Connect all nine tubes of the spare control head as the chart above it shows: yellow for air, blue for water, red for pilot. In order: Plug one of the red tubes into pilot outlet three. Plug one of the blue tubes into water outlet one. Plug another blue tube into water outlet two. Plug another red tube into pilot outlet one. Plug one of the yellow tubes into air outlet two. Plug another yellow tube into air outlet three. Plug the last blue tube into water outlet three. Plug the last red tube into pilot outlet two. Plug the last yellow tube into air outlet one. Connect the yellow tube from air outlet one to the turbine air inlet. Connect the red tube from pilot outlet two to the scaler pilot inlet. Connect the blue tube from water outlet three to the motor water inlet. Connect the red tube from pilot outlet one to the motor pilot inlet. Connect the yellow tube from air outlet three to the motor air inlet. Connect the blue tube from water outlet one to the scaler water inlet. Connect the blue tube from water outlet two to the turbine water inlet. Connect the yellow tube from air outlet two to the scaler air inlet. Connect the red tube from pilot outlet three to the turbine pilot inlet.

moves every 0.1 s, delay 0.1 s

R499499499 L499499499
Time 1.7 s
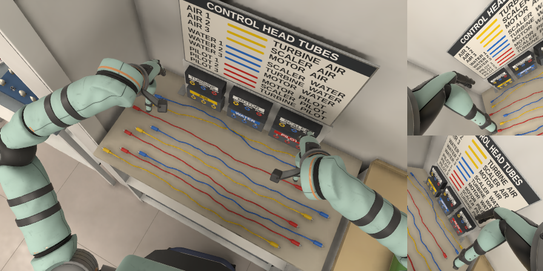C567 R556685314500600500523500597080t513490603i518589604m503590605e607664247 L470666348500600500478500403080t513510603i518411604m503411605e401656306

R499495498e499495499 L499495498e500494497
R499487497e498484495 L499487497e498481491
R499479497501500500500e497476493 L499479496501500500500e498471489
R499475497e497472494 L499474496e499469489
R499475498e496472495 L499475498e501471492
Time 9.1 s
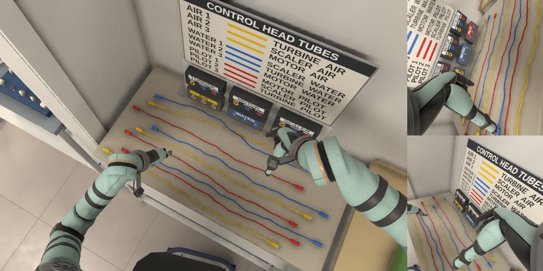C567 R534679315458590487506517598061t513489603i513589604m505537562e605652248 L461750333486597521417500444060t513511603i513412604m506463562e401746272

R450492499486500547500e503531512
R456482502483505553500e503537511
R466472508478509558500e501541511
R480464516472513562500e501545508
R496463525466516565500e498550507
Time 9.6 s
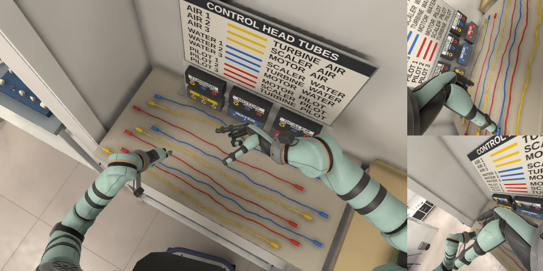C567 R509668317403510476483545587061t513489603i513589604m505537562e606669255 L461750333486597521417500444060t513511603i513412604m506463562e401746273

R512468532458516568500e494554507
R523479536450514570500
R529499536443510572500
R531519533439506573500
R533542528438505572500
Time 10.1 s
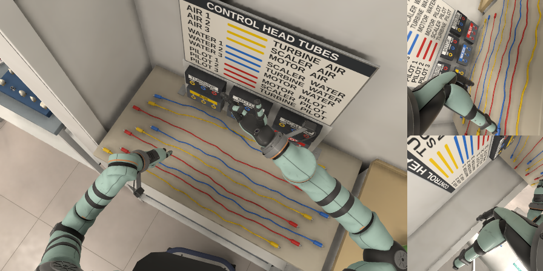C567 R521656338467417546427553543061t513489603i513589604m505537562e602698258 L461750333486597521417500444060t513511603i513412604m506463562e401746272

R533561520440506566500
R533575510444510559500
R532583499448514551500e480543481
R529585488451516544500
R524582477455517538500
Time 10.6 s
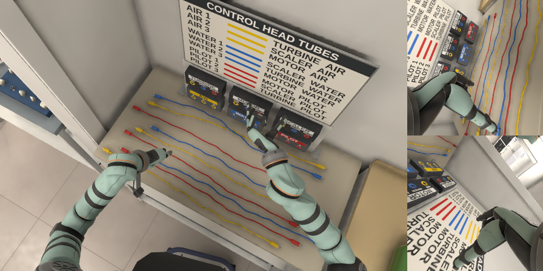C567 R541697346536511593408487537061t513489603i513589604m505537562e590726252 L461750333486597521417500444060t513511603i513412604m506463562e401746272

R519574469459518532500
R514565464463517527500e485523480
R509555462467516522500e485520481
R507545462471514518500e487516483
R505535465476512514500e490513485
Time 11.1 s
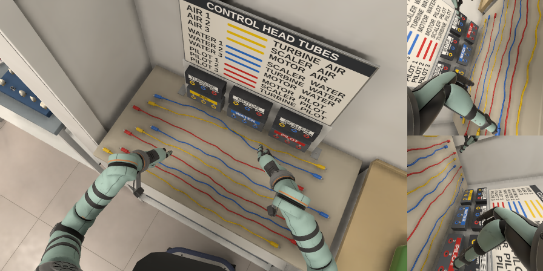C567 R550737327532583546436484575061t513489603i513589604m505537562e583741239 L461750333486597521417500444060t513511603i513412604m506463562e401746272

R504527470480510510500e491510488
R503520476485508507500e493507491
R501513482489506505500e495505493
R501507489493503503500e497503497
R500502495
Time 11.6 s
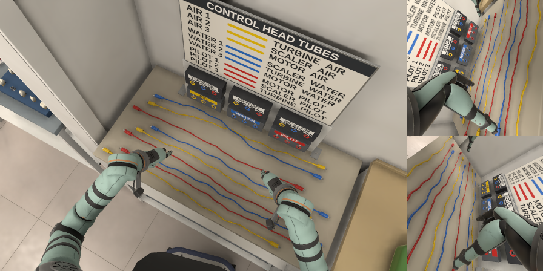C567 R551750313522596515449498586061t513489603i513589604m505537562e579746231 L461750333486597521417500444060t513511603i513412604m506463562e401746273

hold
hold
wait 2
R500498499
R500497498
hold
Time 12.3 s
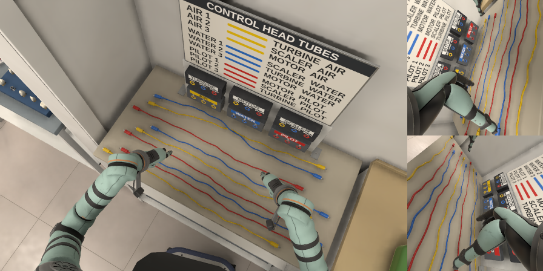C567 R551750312522597513450499586061t513489603i513589604m505537562e578746231 L461750333486597521417500444060t513511603i513412604m506463562e401746273

hold
hold
B503506492
B510517476
B518528460
B524536448
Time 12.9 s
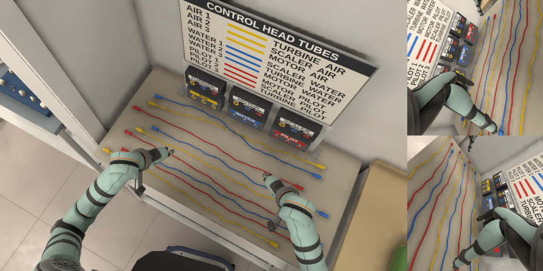C567 R553750311521597513453499588061t513489603i513589604m505537562e576746230 L464749335486597522415500447060t513511603i513412604m506463562e400746278

L495502505 B527540443
B525538446
B520530456
B513519472
R505498492
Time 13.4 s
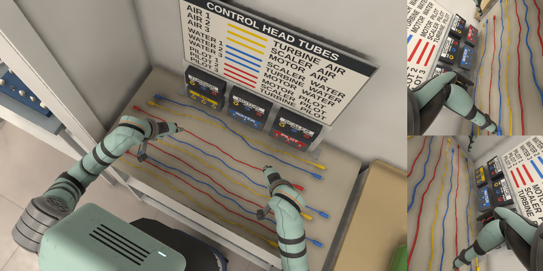C567 R552750317525597507471500596061t513489603i513589604m505537562e561746230 L469751358492597523407501464060t513511603i513412604m506463562e398746311

hold
hold
hold
hold
hold
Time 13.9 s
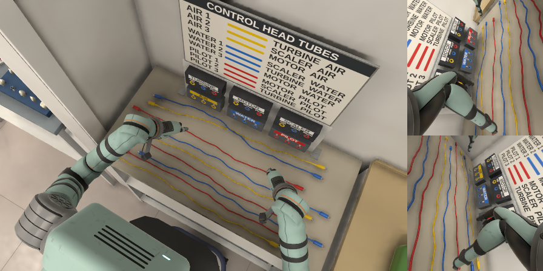C567 R554750314524597508472499596061t513489603i513589604m505537562e560746230 L472750357492597524406500466060t513511603i513412604m506463562e398746314

hold
hold
hold
hold
R505502501500503500500t500504501i500497501 L497501508500497500500t500496501i500504501
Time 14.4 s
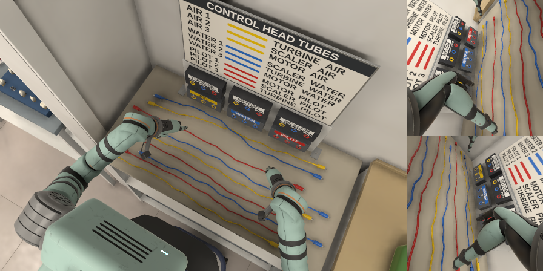C567 R554750315524597508472499596061t513489603i513589604m505537562e560746230 L472750358492597524406500466060t513511603i513412604m506463562e398746314

R512505503500506500500t500508501i500492501 L493504519500494500500t500492501i500509498
R518507504500508500500t500511497i500489497 L490506529500491500500t500489497i500512492
R522509504500511500500t500512491i500487490 L487508537500488500500t500488491i500510489
R525510504500514500500t500512487i500489487 L485508542501484500500t500488487i500509488
R526509504500516500500t500510489i500491490 L485508544501482500500t500490489i500510493
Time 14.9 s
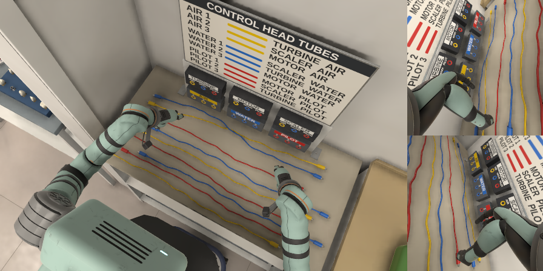C567 R561754317524597504485500599041t513502601i513575601m505537562e560746229 L467753370489597522411500454040t513498601i513427598m506463562e398745316

R525508504500517499500t500511493i500490495 L485507543501482500500t501489494i501510497
R523506504500517499500t501510498i501490499 L486506540501481500500t501490497i501509499
R519506504500516499500t501511499i501489500 L487505537501481500500t501489499i501510500
R516508503500516499500t501509500i501495500 L489505533501481500500t501491500i501505500
R512509502501517499500i501495500 L491506529501481500500i501505500
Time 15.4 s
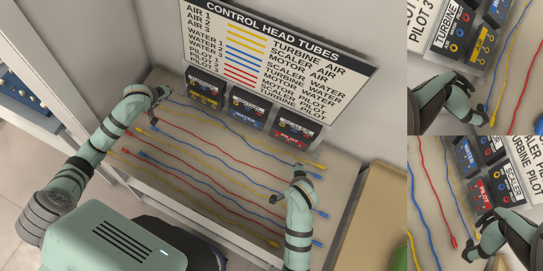C567 R575759320524597496516500599017t514518591i514559592m505537562e558747233 L459758393482597516433500426017t514482591i514441592m506463562e403742322

R509510501501517500500t501504500 L492508525501481501500i500501500
R506510500500515500500t500498499i501494498m500500499 L493510520501482501500t499502498i501507497m500500499
R503510500500514499500t500496500i500499500m500500501 L495511514501483500500t499503500i500501500m499500500
R502508500500511499500t500501500i500499500m500500501 L497510509501485500500t500499500
R501505500500508500500t501507497i501493497m500500499 L498509504501489500500t501493498i501506498m500500499
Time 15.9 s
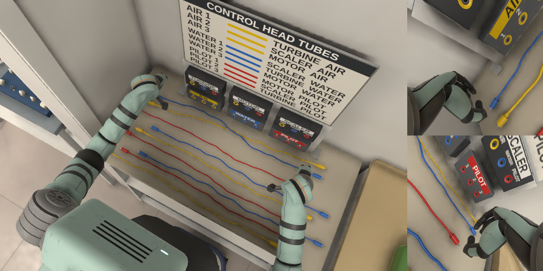C567 R579766321522597489545500589010t514522590i515553591m505537562e552749236 L455764406477597509463499407009t514478590i515448590m505463562e411739326

R500503499500505500500t500501500i500501500m500500499 L500506501501493500500t501499500i500499500m500500501
R500502499500504500500t500501500m499500500 L500504500501495501500t500499500m500500501
Ri499504502m500500501 Lt500501501m500500501
R499499499 L500500499500499500500
R499499499
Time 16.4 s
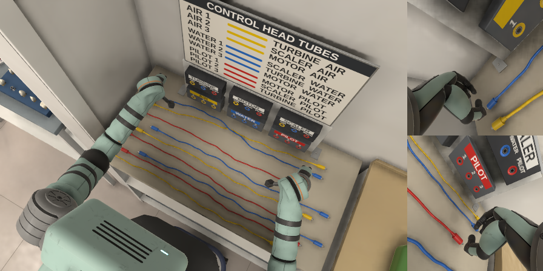C567 R580768321520597487554500584007t515525590i515554591m505537562e550750238 L454768408476597506475500403007t515475590i515447591m505463563e414740326

hold
hold
R497506499500501499500 L501506497500499500500
R495515500 L503514495
R494521500 L504520495
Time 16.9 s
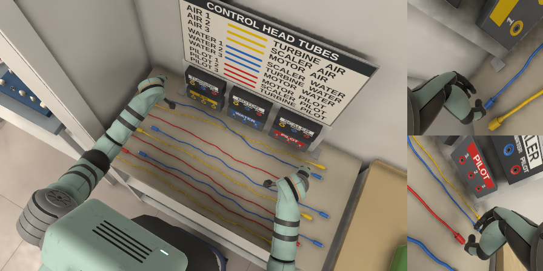C567 R579771321521597486554500584007t515526590i515554592m505537562e549750237 L455771407476597505477500403007t515475590i515446591m505463563e415740325

R494523500 L503523496501499500500
R496520499 L502519497
R498513499 L501513498
R499507499 L500507498
R500504499 L500503499
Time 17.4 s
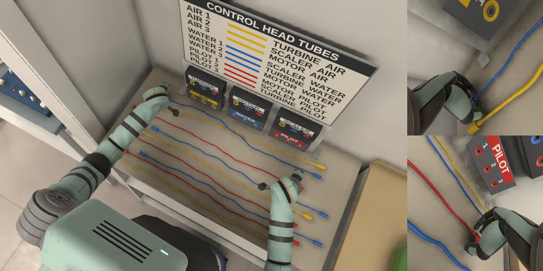C567 R577781321521597486555500584007t515526590i515554592m505537562e548751235 L456781406475597506478500403007t515475590i515446591m505463563e415742323

L500501499
R499501499
hold
Li499500501
Rt500499501
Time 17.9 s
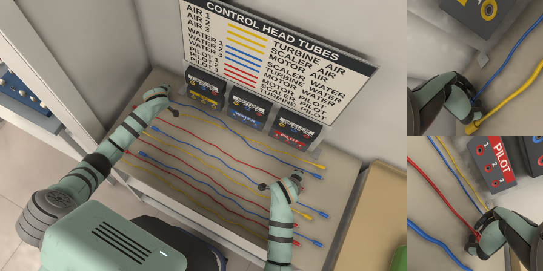C567 R577782321521597487555499584007t515526590i515554591m505537562e548751235 L456781406476597506478501403007t514475590i515446591m505463563e415742323

R499498499 L499498499
R499496499 L499496499
Ri500500501
R500497499 L500497499
hold
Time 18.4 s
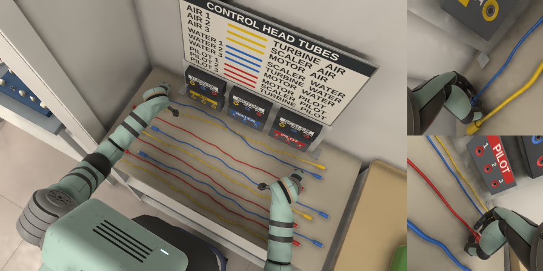C567 R577781321521597486554500584008t514525591i515554592m505537562e548751235 L456781406476597506478500403007t515475590i515446592m505463563e415742323

Rt500505500i501494500 L500497499t500496500i501505500
hold
Ri501494499 Lt500496500i501506500
Ri500494499 Li500506500
Rt500502499i500495499 Lt500498500i500505500
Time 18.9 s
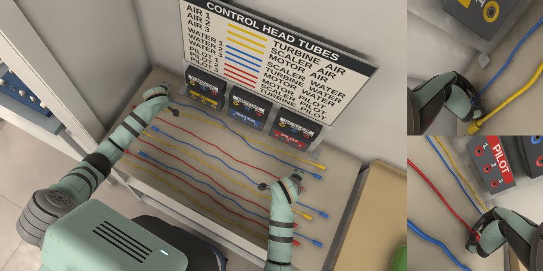C567 R577781321521597486554500584000t515529591i516548592m505537562e548751235 L456781406476597506478500403001t515471590i516452592m505463563e415742323

Rt500502500i500495500 Lt500498500i501505499
Rt501503498i501496498 Lt500499500i500501499
Rt502513493i503488492m500500498 Lt501493496i502509495m500500499
Rt503520486i505482485m500500497 Lt502485491i503516489m500500497
Rt503521485i505481484 Lt503480486i505520484
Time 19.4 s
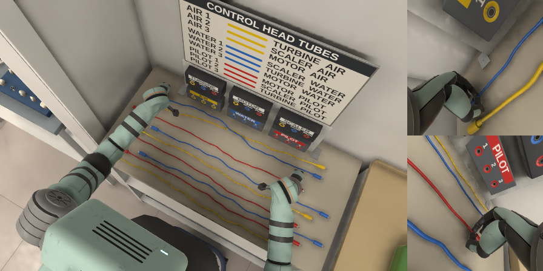C567 R577781321521597486554500584000t515531590i516544592m505537561e548751235 L456781406476597506478500403000t515469590i516456592m505464562e415742323

Rt503520486i505481484m500500497 Lt503480486m500500497
Lt503480486i505519484m500500497
Rm500500497
Rt503520486 Lt503480486m500500497
hold
R500494499m500500497 L499493499
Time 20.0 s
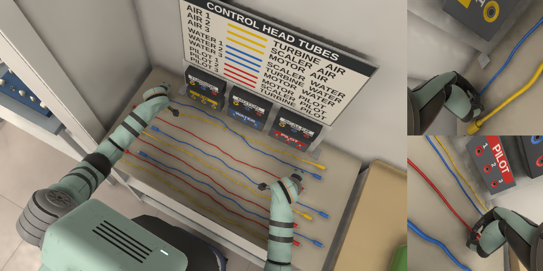C567 R577781321521597486554500584000t515532590i516544592m506537557e548751235 L456781406476597506478500403000t515469590i516456592m505463557e415742323

R500487499 L499485498m500500498
R499480500500497500500 L500477496500504499500
R498474503500493501500 L500469492499510499500
R497474504500488501500m500501499 L500468488498514500500m500499498
R497479505500485501500 L500470485498517500500
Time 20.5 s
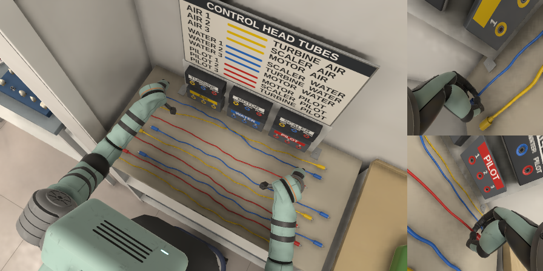C567 R577773322521597488550500587000t515532590i516544592m506537554e549751236 L456771405477597507470500404000t515468590i516456592m505463554e413742323

R497485505500484502500 L500472484498518499500
R496489504499484502500e517492499 L500473484498519499500
R495492503499484502500 L501475485498519499500
R494495503500483502500 L504477484498519499500
R494496503500483502500 L507479483498518499500
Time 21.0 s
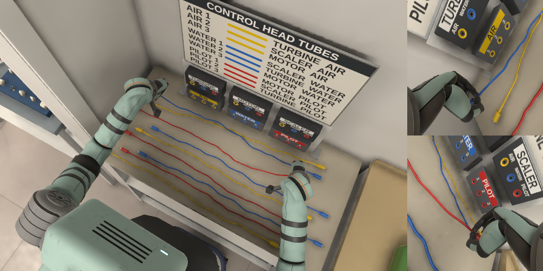C567 R575766325522597493521502598000t515532590i516544592m506538553e557747236 L457757397482598512440498420000t515468590i516457592m505462553e406741323

R493497503500483503500 L511483483498518499500
R494499502500484503500 L514486483498519499500
R495499502500484502500 L517489482497519499500
R495499502500483502500 L521493481497519499500
R496499503500483502500 L525495481498519499500
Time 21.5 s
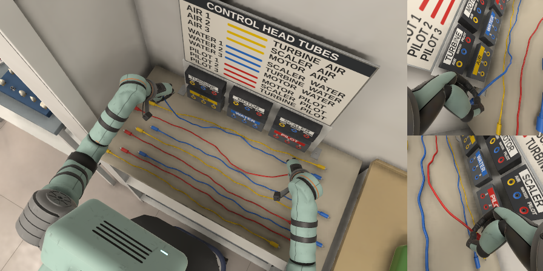C567 R571765327519598499489503599000t515532590i516544592m506538553e563744236 L464748387488598514415497447000t515468590i516457592m505462553e405739325

R497499503500484502500 L528498481498519499500
R497500503500484502500 L530501481498519499500
R499500503499483502500 L532503480498519499500
R499500503499483502500 L534505479498518499500
R500500503500484502500 L535506480498518499500
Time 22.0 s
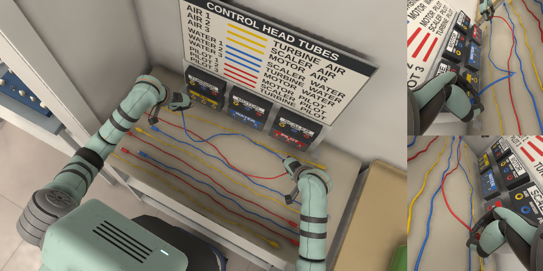C567 R569766329515599504457503590000t515532590i516544592m506538553e568739238 L481749377494599514402497481000t515468590i516456592m505462553e411738327

R501500503500484502500 L535506480498519498500e526499500
R501500504500484502500 L535507480498519498500e528499499
R501500504500483502500 L536509480498518499500e528496500
R501500505500484502500 L535515482498517499500e528496498
R501500506499486502500 L533524486499516499500e527496496
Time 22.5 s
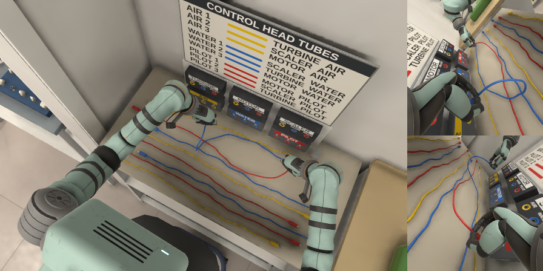C567 R570767332509599508431501572000t515532590i516544592m506538553e570735244 L502754366500599511401498517000t515468590i516456592m505462553e425737328

R502500506499488501500 L528528492499513499500e520492502
R502500507500490500500 L521524500500508499500e515489506
R502499507500494500500 L513516505500504499500e511489507
R502498506500498500500 L507506508e507489508
R501498505500499500500 L503500507e505491506
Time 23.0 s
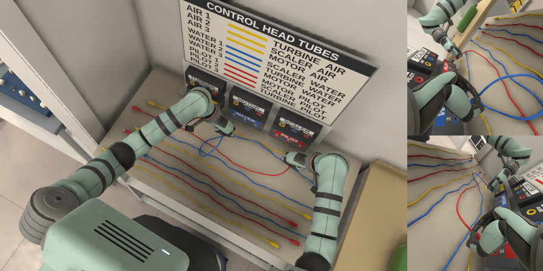C567 R572768336505599509417500556000t515532590i516544592m506538553e570730252 L516767364503600509407500537000t515468590i516456592m505462553e436732329

R501497503 L501498504e504495503
L500498502
hold
hold
hold
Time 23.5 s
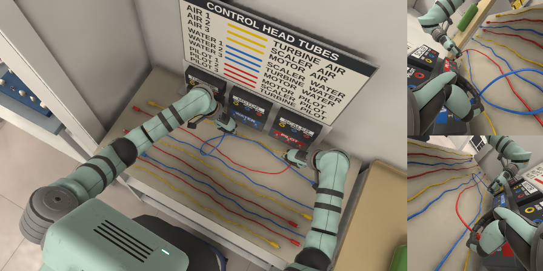C567 R572768338505600509417500555000t515532590i516544592m506538553e570729255 L518768366504600509407500537000t515468590i516456592m505462553e437730331

hold
hold
L498499500
hold
hold
hold
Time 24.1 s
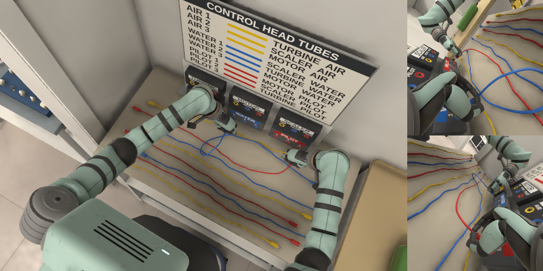C567 R572768338505600508417500555000t515532590i516544592m506538553e570729254 L517768367504600509407500537000t515468590i516456592m505462553e437730331

R500500505499498501500 L502499503500503500500
R501501510498496501500 L505499507501505499500
R502500509498497501500 L505499507
R502498506 L503499506500501500500
R501497504 L501498504
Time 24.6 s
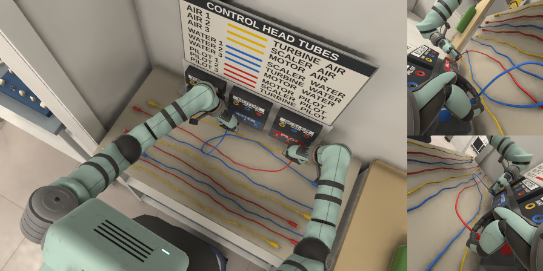C567 R573769342503600506415499552000t515532590i516544592m506538553e569726260 L520768370505599509409501541000t515468590i516456592m505462553e440727332

R501497503 L501497503
R501497502 L500497503
R501496502501500499500 L499496503501500500500
R501496503505501496500 L500496503505498498500
R501496503509502494500 L500496504507497496500
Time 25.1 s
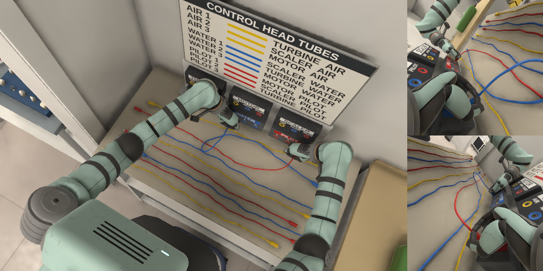C567 R574768343505600508415500552000t515532590i516544592m506538553e569724263 L520767372505599510409500541000t515468590i516456592m505462553e443724333

R501496502507501496500 L500497503505498497500
hold
L500499503
hold
R501498502
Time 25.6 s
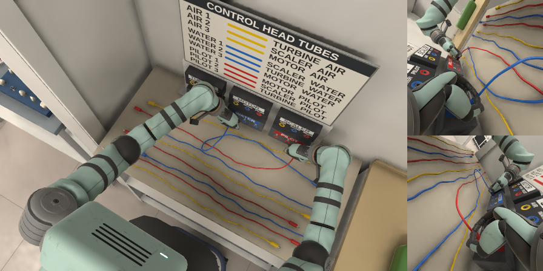C567 R575767344509598515415500553000t515532590i516544592m506538553e569727259 L521767372507598516408501539000t515468590i516456592m505462553e440727332

hold
hold
R501498503 L500498504
R502498505 L500499506
R503498506 L501499508
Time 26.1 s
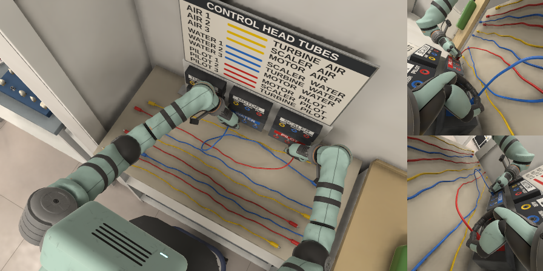C567 R575767344509598515415500553000t515532590i516544592m506538553e569727259 L521767372508598516408501539000t515468590i516456592m505462553e440727332

R504498508 L502499509
R504499509 L503499509
R505499509 L503499510
L502500507
hold
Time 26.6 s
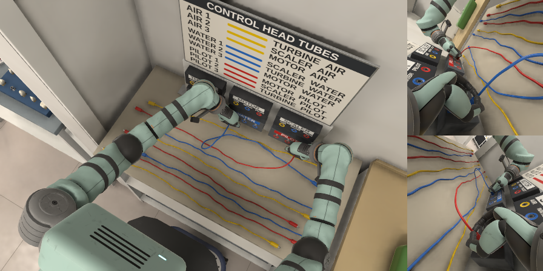C567 R576767345509598515415500553000t516532589i516544592m506538553e568725262 L521767374508598516408501539000t516468590i516456592m505462553e442725333

R502499504 L500499505
R501498502 L500499503
R500498501 L499498501
R499498500 L498498500
R499497499
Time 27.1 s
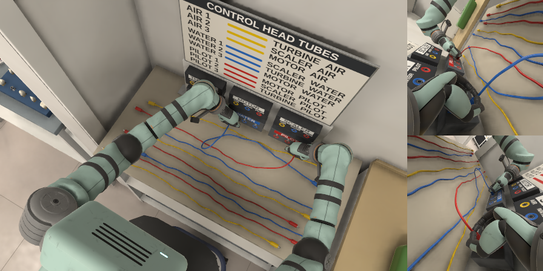C567 R576767345509598515415500553000t516532590i516544592m506538553e569726261 L521767374508598516408501539000t516468590i516456592m505462553e441725333

hold
R499498500
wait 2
L498498500
R498498499 L498498498t502480486i505520483
R498498498t502516490i504485488m500500501 Lt502484490i504516488m500500502
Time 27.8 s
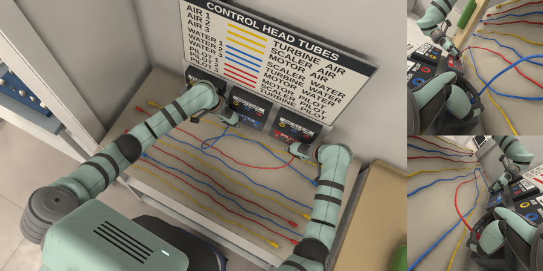C567 R576767345509598515415500553000t515532590i516544592m506538553e569726260 L521767374508598516408501539000t516468590i516456592m505462553e441726333

Rt500505497i501496496m500501503 Lt500494496i501504495m500502503
Rt499495501i499507500m500499507 Lt499505501i499492499m500501505
Rt499493502i499510500m500499505 Lt499507501i499490499m500500508
R499498499t500492501i499510500 L498498499t500508501i499490500
Rt500495500i499505500m500500502 Lt500505501i499495501
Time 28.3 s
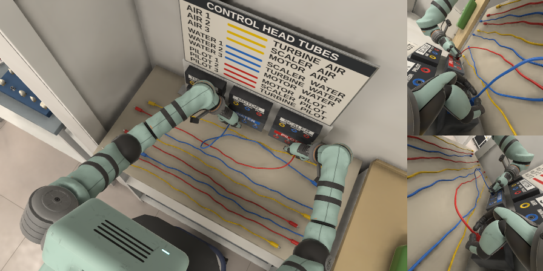C567 R575767345509598515415500553004t514527591i515551591m506537559e569727260 L521767373508598516408501539004t515473590i515448591m505464560e440726332

Rt500499500i500501500m500500503 Lt500501500i500499501
L499498499
R497491497t500501500 L498494497i500501500
R496483493 L497489496
R497479481 L496484494500498500500
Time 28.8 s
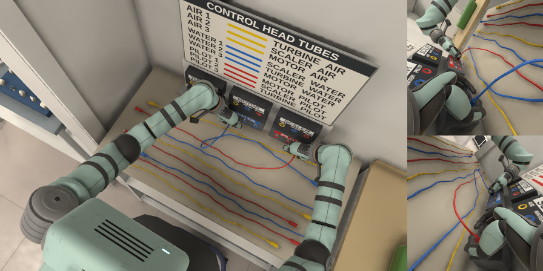C567 R575765344509598515415500553008t514525591i515554591m506537562e569727259 L520766373508598516408501539008t515475590i515446592m505463562e440727332

R498480468500501500500 L494481492500495500500
R504486462500507500500 L494482491500491500500
R510493462500514500500e507512461 L494485492499489500500
R514498469500517500500 L494488493499488500500
R515500476500518500500 L494491495499486500500
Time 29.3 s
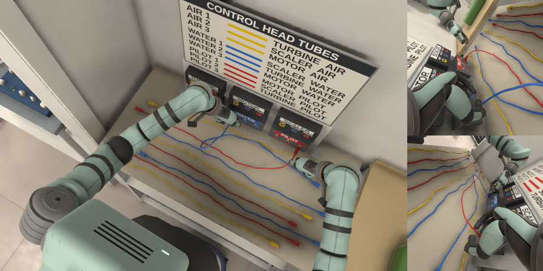C567 R578758327513598514424500565007t514525590i515554591m506537562e575731241 L518757369505598517403501525008t515475590i515446592m505463562e434729332

R514500480500518499500 L493492496500486500500
R513500481500519499500 L493492495500487500500
R512501482500519499500 L493492495499487500500
R511502483500518499500 L493492497499486500500
R510502484500518499500e493507485 L493494498500486500500
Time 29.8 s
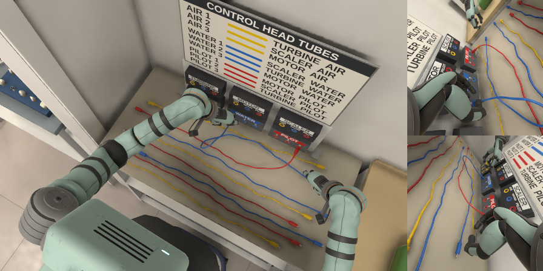C567 R586759316518598509452501588007t514525590i515554591m506537562e576734226 L514753367500599517400501498008t515475590i515446592m505463562e430733331

R509502486500519499500 L493495499500486500500
R508503487500519499500 L493495501500486500500
R508503488500519499500 L492496502500487500500
R507503489500518499500 L491497503500487500500
R506504489500518499500 L491498504500486500500
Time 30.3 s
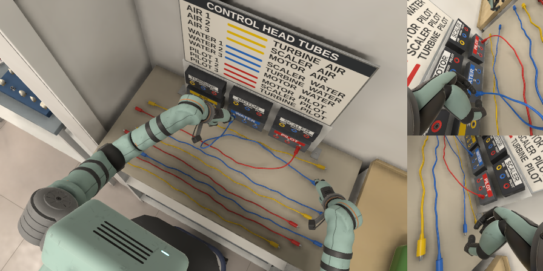C567 R592762308521598502487501599007t514525590i515554591m506537562e572738217 L511751367496599516404501472008t515475590i515446592m505463562e428735329

R505504490500519498500 L491498505499486500500
R505504490500519498500e487511499 L491499505499487500500
R505505490500518499500 L490499503500487500500
R504505492500518499500 L490498502500487500500
R503504492499518498500 L492498501500489500500
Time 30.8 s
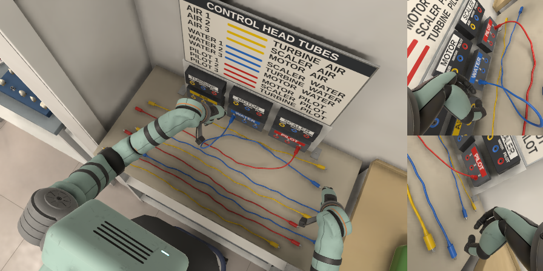C567 R596765303522597494523501597007t514525590i515554591m506537562e566743215 L506751370492599513415500447008t515475590i515446592m505463562e427737326

R503504492499518498500 L493499501500491500500
R503504493500516499500 L494499500500493500500
R502503495500513499500 L495498499500495500500
R501502497500509499500 L496498500500496500500
R500501498500505499500
